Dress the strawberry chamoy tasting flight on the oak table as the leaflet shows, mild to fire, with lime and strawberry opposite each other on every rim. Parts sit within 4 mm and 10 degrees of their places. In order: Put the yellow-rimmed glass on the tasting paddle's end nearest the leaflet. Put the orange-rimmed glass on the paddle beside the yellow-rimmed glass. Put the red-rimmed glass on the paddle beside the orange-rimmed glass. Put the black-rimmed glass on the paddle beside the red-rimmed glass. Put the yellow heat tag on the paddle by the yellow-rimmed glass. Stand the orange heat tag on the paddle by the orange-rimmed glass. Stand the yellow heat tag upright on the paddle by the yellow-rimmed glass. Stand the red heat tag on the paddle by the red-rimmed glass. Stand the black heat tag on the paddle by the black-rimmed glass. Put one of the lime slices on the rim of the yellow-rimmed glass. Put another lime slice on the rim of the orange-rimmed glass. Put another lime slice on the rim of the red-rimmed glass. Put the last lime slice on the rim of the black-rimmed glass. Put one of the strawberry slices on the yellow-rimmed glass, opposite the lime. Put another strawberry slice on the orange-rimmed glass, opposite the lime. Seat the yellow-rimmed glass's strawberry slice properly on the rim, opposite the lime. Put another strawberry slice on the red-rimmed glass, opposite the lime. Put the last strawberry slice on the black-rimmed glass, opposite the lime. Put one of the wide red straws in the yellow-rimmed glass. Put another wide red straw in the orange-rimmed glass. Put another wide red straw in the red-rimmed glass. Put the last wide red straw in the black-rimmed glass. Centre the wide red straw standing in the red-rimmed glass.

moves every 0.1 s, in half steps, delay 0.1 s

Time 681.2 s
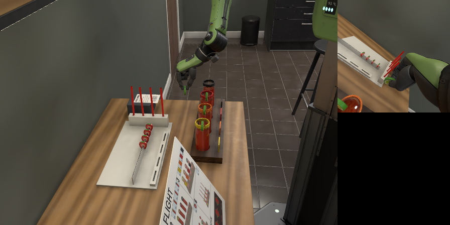C533 R511648528491600502401491512000t516538624i517555626m507545565r489542559e562556578

B464502456
B476501472
B490501489
R492502493
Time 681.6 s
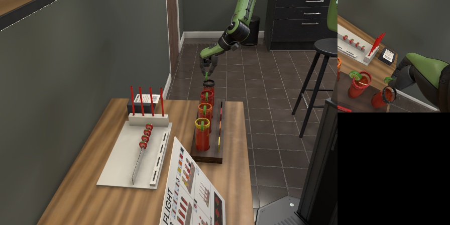C533 R533648553491600503404491525000t516537625i517555626m507545565r489543558e590557595

R492502493
hold
hold
hold
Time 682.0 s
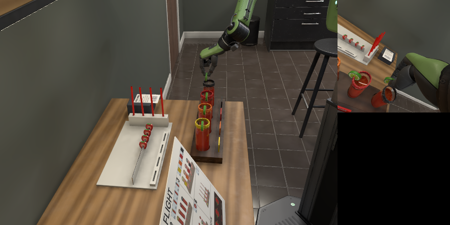C533 R532648552492600503404491525000t516537625i517555626m507545565r489543558e591557595

hold
hold
hold
R501510502502498499500 B500500500
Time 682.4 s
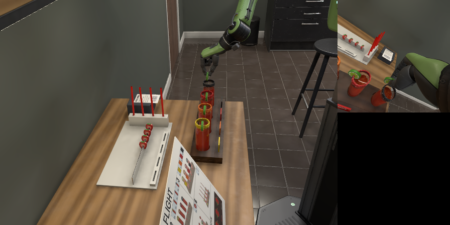C533 R533648552491600503404491525000t516537625i517555626m507545565r489543558e591557595

R505520504502496499500
R506528503502496499500
R504532500500496500500
R501530497
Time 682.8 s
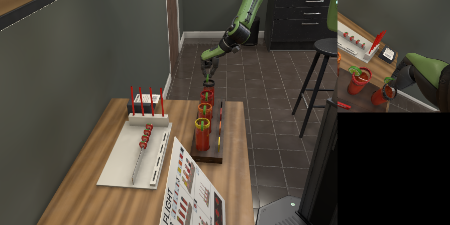C533 R534652553492600504403491523000t516537625i517555626m507545565r489543558e602569595

R498524497
R498516497500500500500
R500514500
R500512500
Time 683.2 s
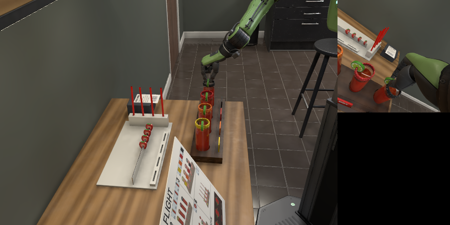C533 R534657553493600504403492523000t516537625i517555626m507545565r489543558e607575593

R499512498
R499508498
R499504498500500500500
hold
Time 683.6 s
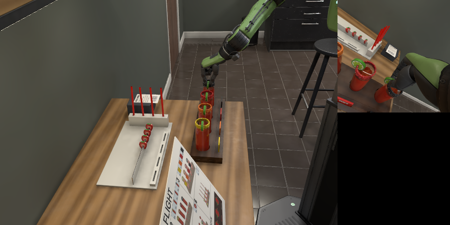C533 R534659553493600504403492523000t516537625i517555626m507545565r489543558e609579592

hold
Rt501505498i500495498
Rt500502499i500498499
Rt500499500i500501500
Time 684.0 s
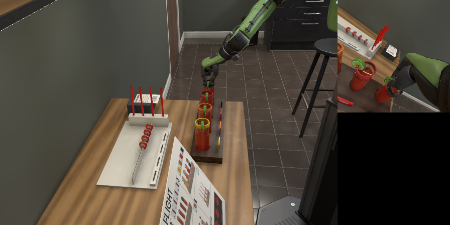C533 R534659553493600504403492522000t516537625i516555626m507545565r489543558e609580592

Rt500498500i500502500
Rt500496500i500503500
R500500500t501495500i500504500
Rt500494500i499507500m500499503r500499504
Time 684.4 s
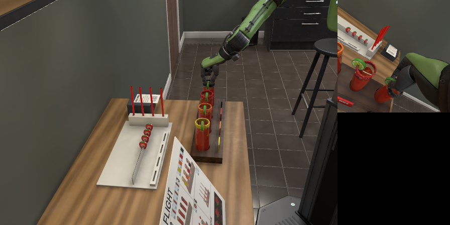C533 R534659553493600504403492522002t516535625i517558626m507545565r489543558e609580592

Rm500499504r500499505
Rm500500503r500499505
Rm500500502r501499504
R500496500t499500500m500500502r501499503
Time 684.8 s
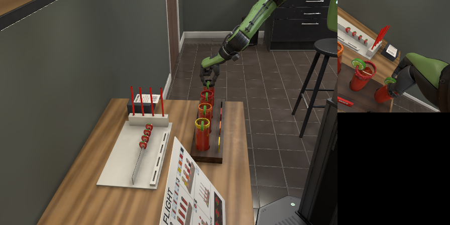C533 R534659553493600504403492522009t516530625i516564626m507544569r489541563e609580592

R500484500
R501470502498500501500m500500502
R498462504499504503500m499500502
R493462504499512503500m499500502
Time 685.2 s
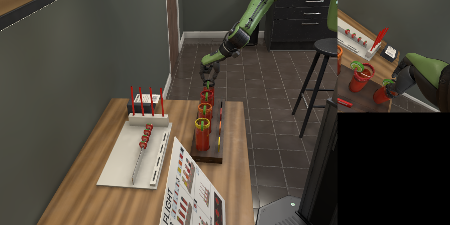C533 R534655553492600503403492523009t515529625i516564626m507544571r490540565e606574594

R489468509498524508500m500500502r500500501
R485474513497534511500m500500502
R482480517498538513500
R481484520495538512500
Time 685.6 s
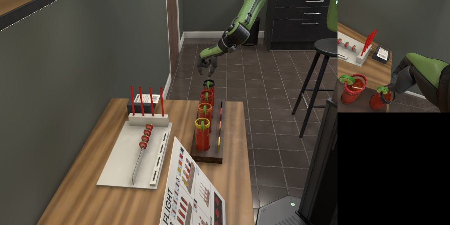C533 R531649555487599504409487540009t515530625i516564626m506543574r490540566e600568595

R481488523495540512500
R479488524495540512500
R479492524495540512500
R477494525495538512500
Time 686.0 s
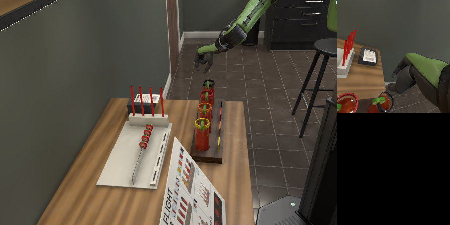C533 R527647560480598505426482564009t515530625i516564626m506544574r490540566e603577592

R478496526494540510500
R478496526494540510500
R477498525493540511500
R477498525494538510500
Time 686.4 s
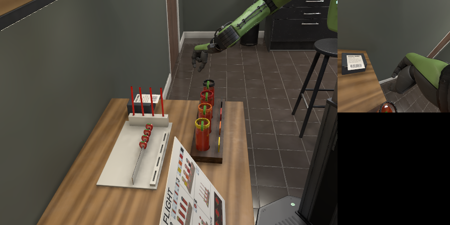C533 R522646565475596507448480583009t515530625i516564626m506544574r490540566e603586587

R479496524494540510500
R481494523494540510500
R482494522495540507500
R482494522495540507500
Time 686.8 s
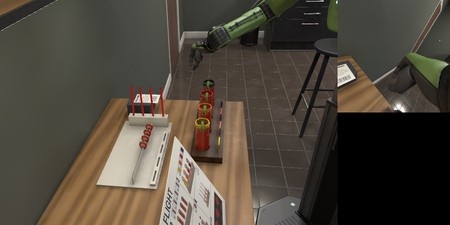C533 R517646570470595510475482595009t515530625i516564626m506544574r490540566e600593581

R481494520495540507500
R481492520495540507500
R481492520495540507500
R483492519496540509500
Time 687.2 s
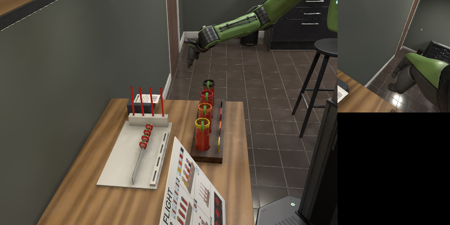C533 R513645574469594516508486599009t515530625i516564626m506544574r490540566e593599573

R485492518496538509500
R487494517497536506500
R488496511496530505500
R491496508498522504500
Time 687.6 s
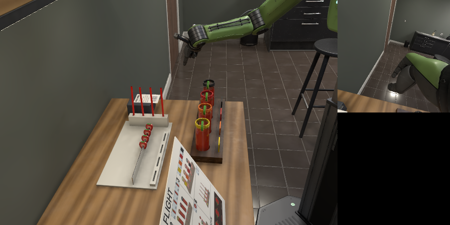C533 R510644578469593521533490594009t515530625i516564626m506544574r490540566e586601568

R496496505499512503500
R499498503
hold
hold
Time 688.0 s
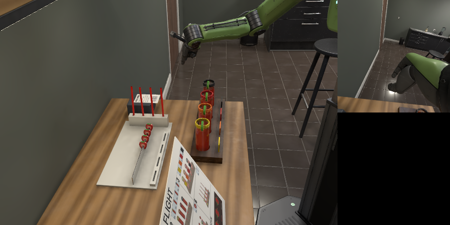C533 R509643579469593522538491592009t515530625i516564626m506544574r490540566e584601567

B501500503
B506500514
B512500529
R495500496 B519501544
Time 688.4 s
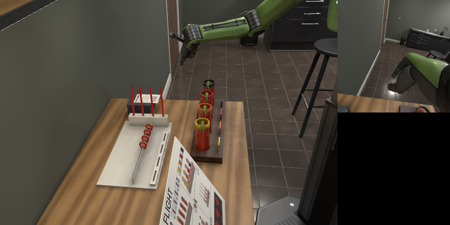C533 R506643575468592521536491593009t515530625i516564626m506544574r490540566e583601566

B524501557
R495500494 B528502566
B530502572
R501498497500500500500 B532502575
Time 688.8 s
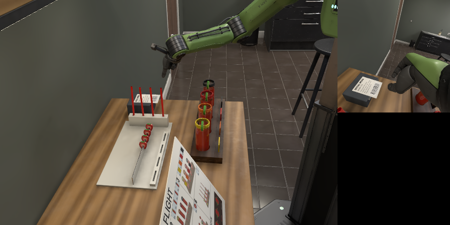C533 R480643538465593514517491598009t515530625i516564626m506544574r490540566e556601543

B531502574
B530502571
B527502564
B523501553
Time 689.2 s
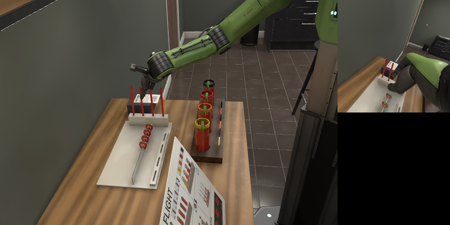C533 R462643495463593507497491600009t515530625i516564626m506544574r490540566e536601516

B517501540
R504498506 B510501525
B504500511
hold
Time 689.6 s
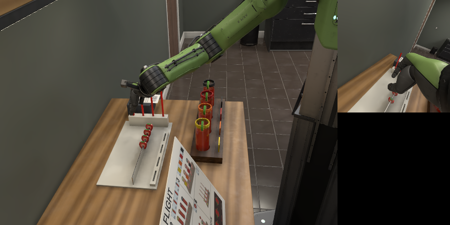C533 R458643478463593505489491599009t515530625i516564626m506544574r490540566e529601505

R502500504
hold
hold
hold
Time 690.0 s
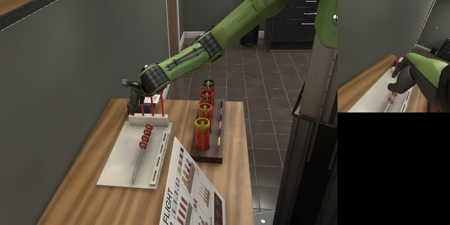C533 R458643479462593504489491599009t515530625i516564626m506544574r490540566e529601505

hold
hold
R500502500
R500512500e500512500
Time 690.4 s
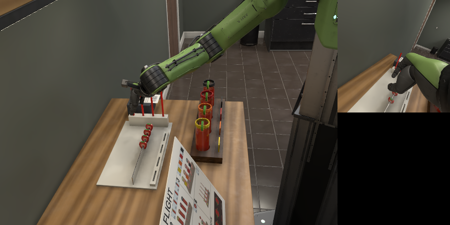C533 R458643479462593504489491599009t515530625i516564626m506544574r490540566e529601505

R500528500e500528500
R500542500e500540500
R500546498e500544500
R500540498e498544500
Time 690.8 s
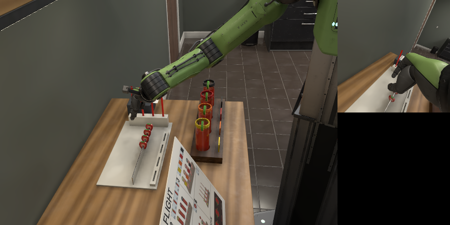C533 R458650479463593504489491599009t515530625i516564626m506544574r490540566e530606505

R500524498e498530500
hold
hold
R502498502
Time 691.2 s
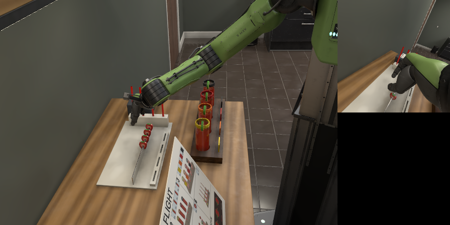C533 R458654478462593504489491599009t515530625i516564626m506544574r490540566e529612505

R502500502
hold
B500500497
B500500491
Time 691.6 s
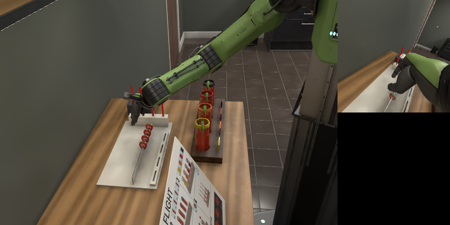C533 R458654479462593504489491599009t515530625i516564626m506544574r490540566e529612505

B500500488
B500500491
hold
hold
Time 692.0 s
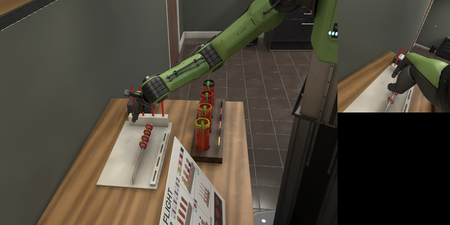C533 R458654483462593505491491599009t515530625i516564626m506544574r490540566e530612507

hold
hold
hold
hold
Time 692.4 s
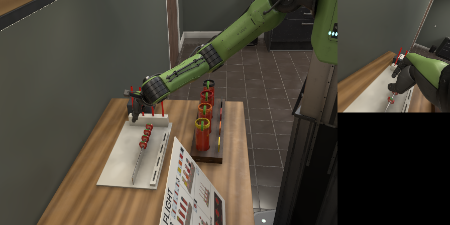C533 R458654483462593505491491599009t515530625i516564626m506544574r490540566e530612507

R502520500498506496500
R506542502498512492500
R510564504495520486500
R512576504495524484500
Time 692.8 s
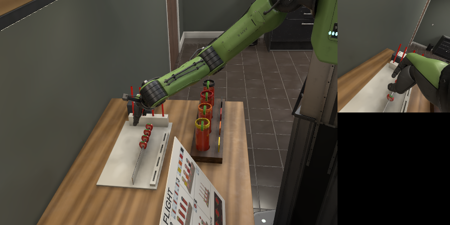C533 R459660483466594506496492600009t515530625i516564626m506544574r490540566e531613505

R516586501495528482500
R518588501495528480500
R510580502497518476500
R502566502497508474500
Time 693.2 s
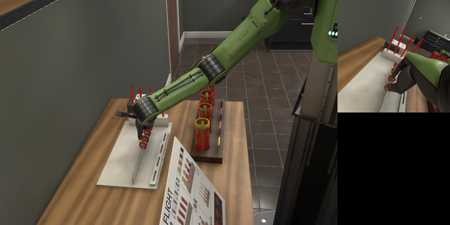C533 R463677484481598508515495599009t515530625i516564626m506544574r490540566e531617493

R498542500497502476500
R498524500497500480500
hold
R500502500500500496500
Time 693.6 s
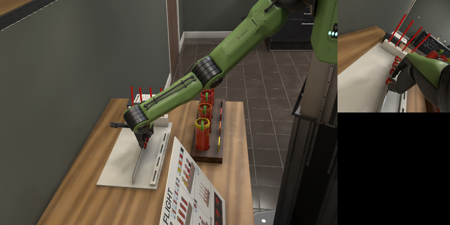C533 R463686484497600506515495599009t515530624i516564626m506544574r490540566e526614482

hold
hold
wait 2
Rt500505500i500494500
hold
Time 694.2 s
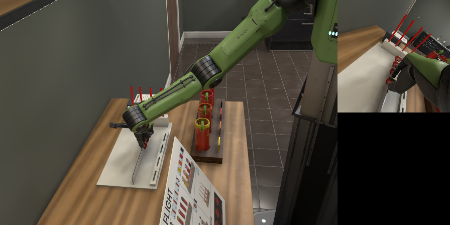C533 R463686484498600505516495599009t515530624i516564626m506544574r490540566e525614481

Rt500505500i500494500
Rt500505500i501493500
Rt500505500i501494500
Rt500505499i501493499
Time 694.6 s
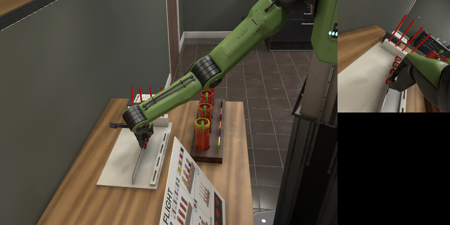C533 R463685484498600505516495599000t515536625i516556626m506544574r490540566e525614481

Rt500503499i500496499
Rt500507497i501492497m500500498r500500498
R500488500502500500500m500500497r500500497
R500468500504500500500t501508498i501492498m500500497
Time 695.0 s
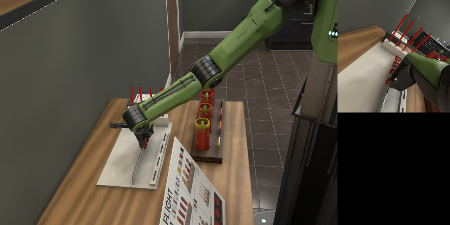C533 R463686484498600505516495599000t515536624i516554626m506544573r490540565e525614481

R504456498506494500500i501493498m500500497r500500497
R510458500506484502500m500500497r500500497
R520468501504476502500m500500497
R528474501504470502500i501495498m500500497r500500497
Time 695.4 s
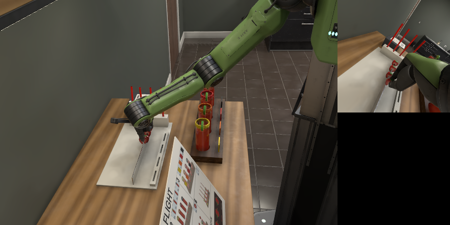C533 R465677484496599509506491599000t515535625i517551625m506544569r490541561e528616489

R534478499504466502500
R536478499504464502500i501496498m500501498r500501498
R538476498504464502500
R540474500504464502500
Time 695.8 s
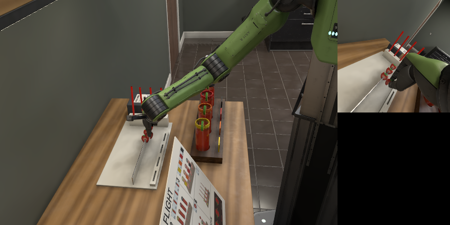C533 R471673484492599510484489598000t515535625i517551625m506544566r490541559e534618499

R540474500502464502500
R540474498502462502500
R540472498502462502500
R540470498502464502500
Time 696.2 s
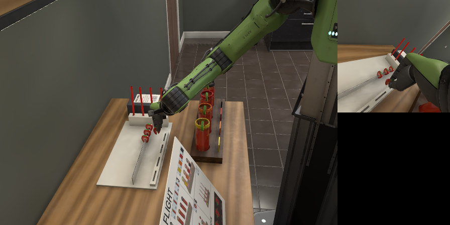C533 R480666484487599510456486589000t515535625i517551625m506545566r490541559e541616516

R542470496502464502500
R546470496502464502500
R546470496502464500500
R548468496504464500500t502510497i500497499m500500499r499501499
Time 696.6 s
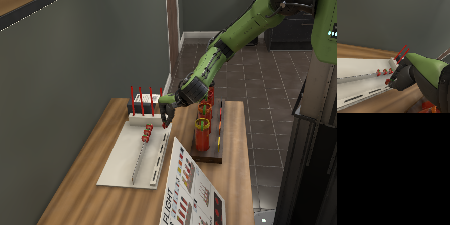C533 R488660483484598508437484576000t515535625i517551625m506545566r490541559e544611525

R546466496504464500500
R546464494504464500500
R546466494504464498500
R546468492506466496500
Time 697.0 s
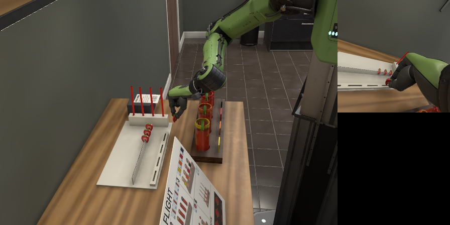C533 R498652483482598506418482554000t515536625i517552626m506545565r489542558e542596538

R540472492506470496500
R534478491504476496500
R524488493502484496500
R512496496500494498500
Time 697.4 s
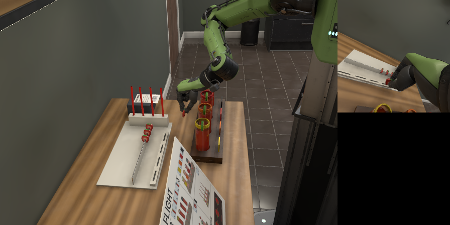C533 R505648481483598506410482539000t515536625i517552626m506545565r489542558e539588541

hold
R500500500
hold
B496500502
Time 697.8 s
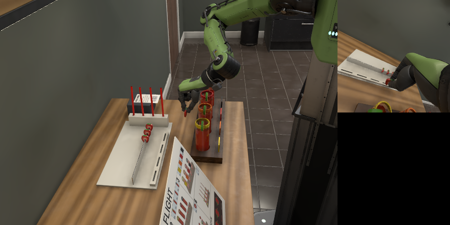C533 R506647481483598505409483538000t515536625i517552626m506545565r489542558e538587541

B484500510
B468499521
B454499531
R508496506 B447498535
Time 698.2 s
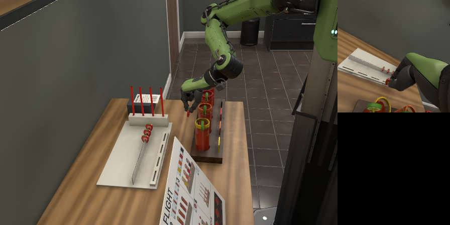C533 R509648482484599505408483534000t515536625i517552626m506545565r489542558e540587544

B447498535
B454499531
R494502496 B467499521
B484500511
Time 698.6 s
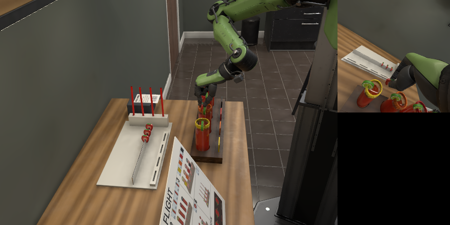C533 R522647489483598503405483526000t515536625i517552626m506545565r489542558e545588552

R496502496
hold
hold
hold
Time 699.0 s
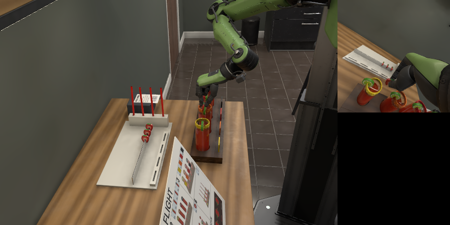C533 R522647489483598503405483524000t515536625i516552626m506545565r489542558e546587553

hold
R500512498496500498500
R499526492495500493500
R499536492495500491500
